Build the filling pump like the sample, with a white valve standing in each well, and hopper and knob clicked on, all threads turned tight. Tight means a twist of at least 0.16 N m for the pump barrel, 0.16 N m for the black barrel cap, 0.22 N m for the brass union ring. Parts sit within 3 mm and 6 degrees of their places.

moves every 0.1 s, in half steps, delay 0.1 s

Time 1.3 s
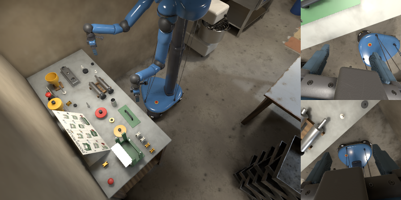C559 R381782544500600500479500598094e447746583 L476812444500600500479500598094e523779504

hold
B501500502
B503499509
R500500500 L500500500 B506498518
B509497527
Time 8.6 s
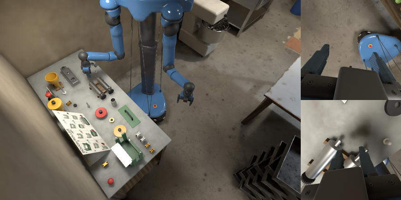C559 R362819506495600496494503600037e434788540 L576820433500600500403500525094e543787502

R442520581505534494500
R440520585505534492500
R438522587503534494500
R436522585500532498500
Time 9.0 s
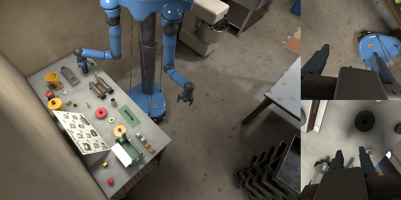C559 R348825527500600499523500597037e424787539 L576820433500600500403500525094e543787502

R436524585502530500500
R436526587502528500500
R443524573502522500500
R457518552502516502500
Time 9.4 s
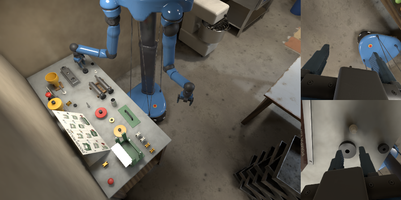C559 R335830545501600500543500590037e413785541 L576820433500600500403500525094e543787502

R475510530502510502500
R491504511
R498500502500500500500
hold
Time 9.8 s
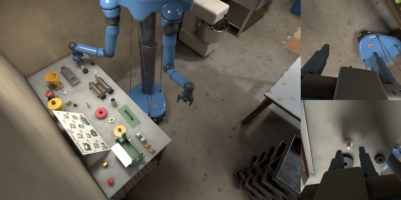C559 R332832549500600500546500589037e411785542 L576820433500600500403500525094e543787502

R500500500500500500491
R496514498
R490532495
R490536495
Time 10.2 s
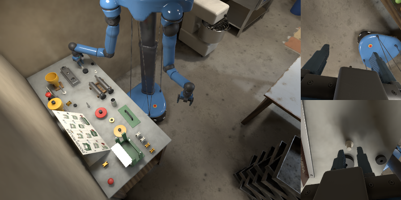C559 R331835548500600500546500589028e410784542 L576820433500600500403500525094e543787502

R496524498
R500512498
hold
hold
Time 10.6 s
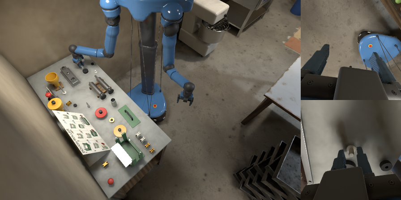C559 R331839548500600500546500589028e410784542 L576820433500600500403500525094e543787502

R500498502500500500472
hold
hold
hold
hold
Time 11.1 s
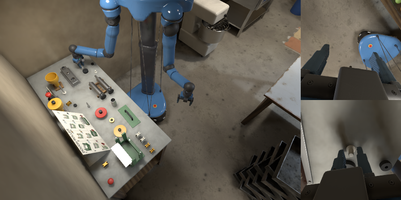C559 R331839548500600500546500589019e410784542 L576820433500600500403500525094e543787502

hold
hold
hold
R500490500
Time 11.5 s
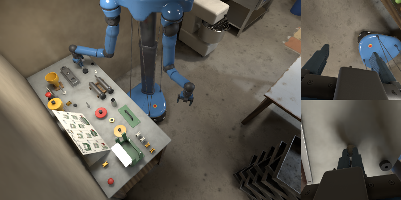C559 R331839548500600500546500589009e410784542 L576820433500600500403500525094e543787502

R496478498500496500500
R483464492500482500500
R463450487500468500500
R442442479500454500500
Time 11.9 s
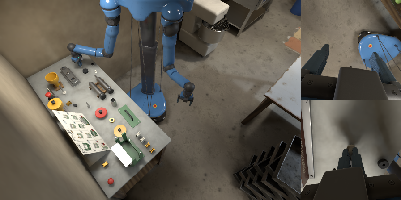C559 R328833547500600500538500593009e408784542 L576820433500600500403500525094e543787502

R426440473500444500500
R416446470500440500500
R410456470500440500500
R409470468500438500500
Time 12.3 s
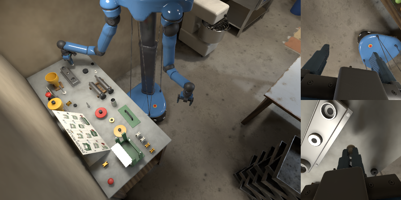C559 R309820540501600500490500599010e387775540 L576820433500600500403500525094e543787502

R411486468500440500500
R430502476500454502500
R453512484500470502500
R477512492500484502500
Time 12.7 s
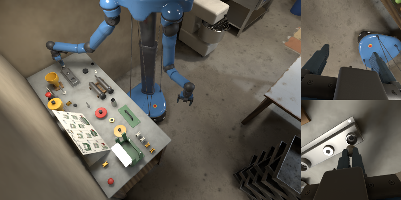C559 R293819534501600501455500589010e372764538 L575820433500600500403500525094e543787502

hold
hold
hold
hold
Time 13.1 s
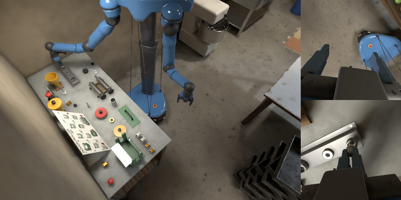C559 R292820534500600501453499588010e372763537 L576820433500600500403500525094e543787502

hold
R500500502
hold
hold
hold
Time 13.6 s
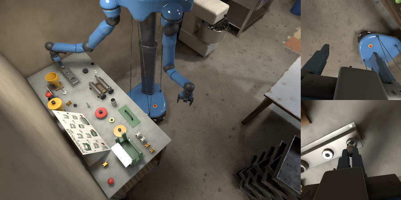C559 R292820534500600501453499588010e372763538 L576820433500600500403500525094e543787502

R496506502
R494514503
R496520504
R498522502
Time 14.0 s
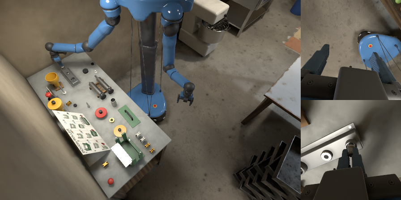C559 R291822535500600501453499588010e371762538 L576820433500600500403500525094e543787502

R500516500
R500510500500500500500
R500514500
R500516500
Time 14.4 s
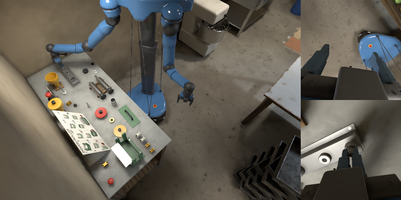C559 R291826535500600501453500588010e371762538 L576820433500600500403500525094e543787502

R500510500
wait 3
R500500500500500500515
hold
hold
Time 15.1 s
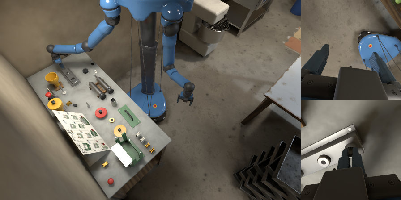C559 R291827535500600501453500588010e370762538 L576820433500600500403500525094e543787502

hold
hold
hold
R500492502
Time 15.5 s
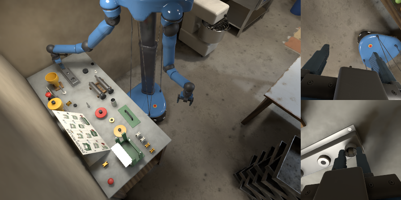C559 R291827535500600501453500588025e370762538 L576820433500600500403500525094e543787502

R500478502
R507464493
R520456476
R538464455500498500503
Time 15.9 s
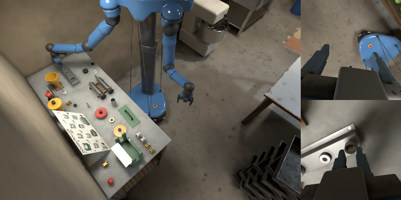C559 R291823534500600500453500589025e371763537 L576820433500600500403500525094e543787502

R554480433500494500500
R565496420500490498504
R566508416500488498500
R566514416498488500500
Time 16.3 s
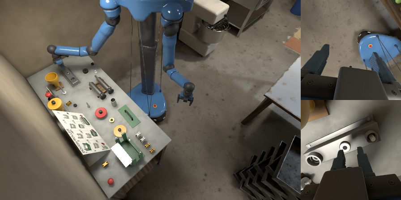C559 R302818521500600501450499586029e381770532 L576820433500600500403500525094e543787502

R566514418498488500500
R566508418500486500503
R564502417500486500500
R566498418498484498500
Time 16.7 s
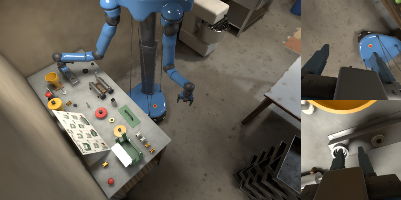C559 R317820502500600501441499581032e392776526 L576820433500600500403500525094e543787502

R566494418498484498500
R564490415500484500503
R564488415500482500500
R566490418498482498500
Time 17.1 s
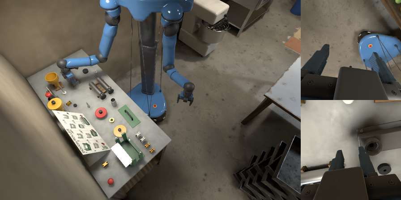C559 R332819483500600500432499573035e400779521 L576820433500600500403500525094e543787502

R566490418498484498500
R566488418500482500500
R564488417500482500500
R564490415498484500500
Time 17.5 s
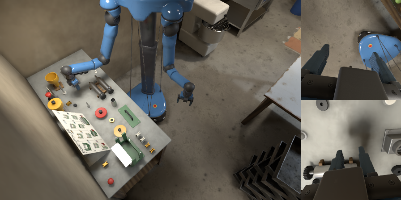C559 R346817465500600500422500563035e405779515 L576820433500600500403500525094e543787502

R564492417498484498500
R566494418500484498500
R566498416500484500500
R557506427498486500500
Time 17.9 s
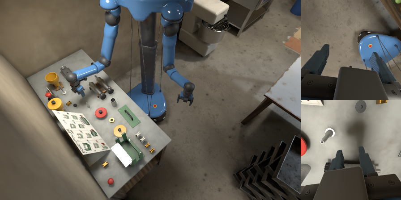C559 R361815446500600501415500553035e408777507 L576820433500600500403500525094e543787502

R539510447498490500500
R523510472
R509504491
hold
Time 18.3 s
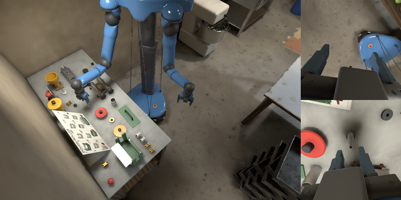C559 R371817433500600500411500546035e410775501 L576820433500600500403500525094e543787502

hold
R498500500
hold
hold
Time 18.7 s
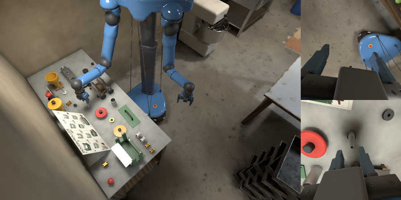C559 R371817433500600500411500546035e410775501 L576820433500600500403500525094e543787502

hold
R500522502500500500497
R498544502
R496550502
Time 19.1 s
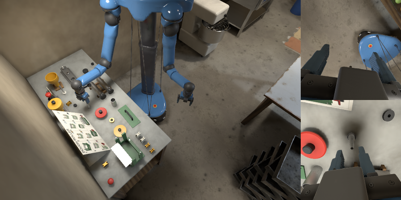C559 R371819433500600500411500546035e410775501 L576820433500600500403500525094e543787502

R496548500500498500496
R498536500
R500520500
hold
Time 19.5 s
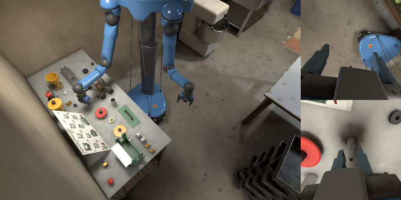C559 R370829433500600500411500545028e411776502 L576820433500600500403500525094e543787502

hold
R500500500500502500472
hold
hold
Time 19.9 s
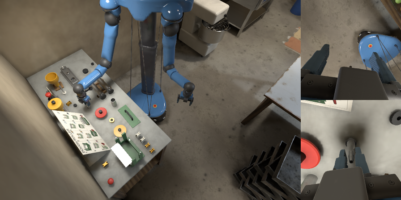C559 R370830433500600500411500546011e411776502 L576820433500600500403500525094e543787502

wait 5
R502498500
hold
hold
hold
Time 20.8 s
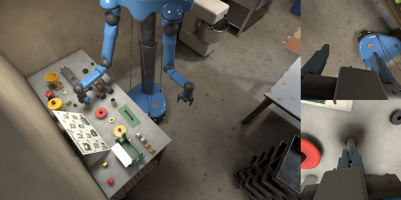C559 R370830433500600500411500546010e411776502 L576820433500600500403500525094e543787502

R500488500
R498476504500498500500
R486460517500496500500
R473448536500494500500
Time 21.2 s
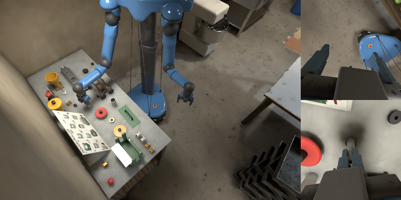C559 R369827434500600500411500545010e411776502 L576820433500600500403500525094e543787502

R459444555500494500500
R450450570500496500500
R441472577500496500500
R436492583
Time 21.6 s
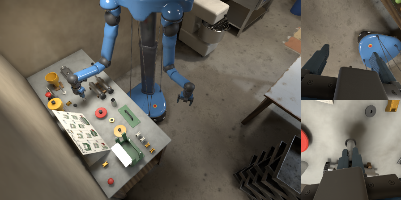C559 R358815449500600499409501541010e407778509 L576820433500600500403500525094e543787502

R434496586500498500500
R432492584500498504500
R432486584497498506500
R434480584495500508500
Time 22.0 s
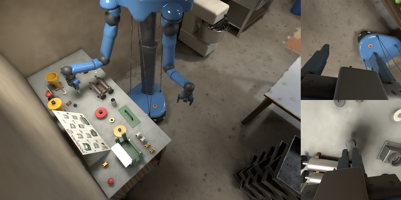C559 R345814466499600499408500540010e404779515 L576820433500600500403500525094e543787502

R436476583497500510500
R434476582499498510500
R432478584499498506500
R434480584500498504500
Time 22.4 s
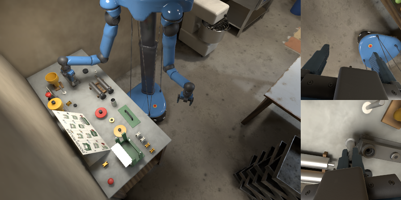C559 R330809484493600496408495539010e401779521 L576820433500600500403500525094e543787502

R434488584504498500500
R436496585506496497500
R436496585505496494500
R436492585505496494500
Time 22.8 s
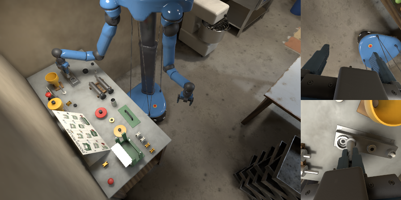C559 R314807506495600498407496536010e389775528 L576820433500600500403500525094e543787502

R434490584505496492500
R434492584503494492500
R436498585501494494500
R438506581500494498500
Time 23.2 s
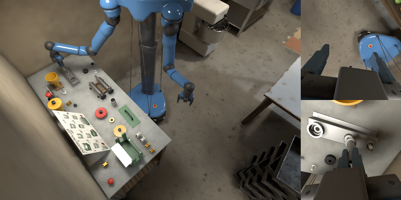C559 R299806525501600500405501532010e375766534 L576820433500600500403500525094e543787502

R450512564502494502500
R468514541
R486508519
hold
